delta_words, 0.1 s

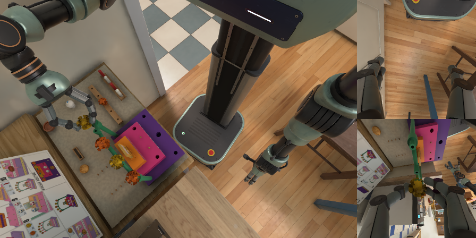R -288 468 147, 32 83 -46, 82 0 57, 26, tips 0 -21 145, 12 23 146, -12 22 147. L 309 967 49, 12 99 -5, 60 -4 80, 126, tips 0 75 145, 12 -74 147, -12 -74 147. Base. Camera 1592, -6 95 30, 100 7 0

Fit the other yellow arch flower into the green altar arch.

R right 6 down 8 near 8 ccw 7 close 15t500507498i500496499m500494499 L right 0 tipaway 0 B500500500
